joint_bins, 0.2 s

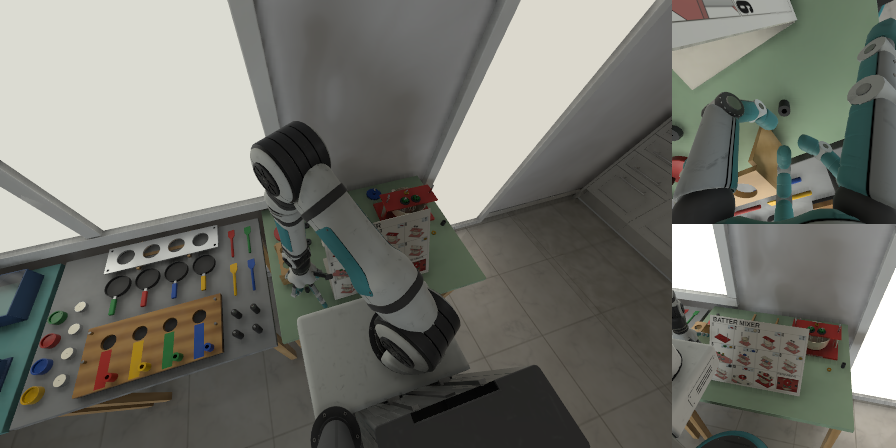R joints -31 49 127 0 4 -66, 368 185 878, 0 0 -100, -14 99 0, 34, tips 0 -25 133, 112 -36 130, 15 20 133, -14 20 132, -112 -37 129. Torso joints 860. Base. Camera 10 169 1794, 54 -16 -83, -28 -96 0

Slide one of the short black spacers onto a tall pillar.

127 144 120 130 120 127 55 128 128 128 128 128 128 128 128 128 128 128 128 128 128 128 128 128 128 128
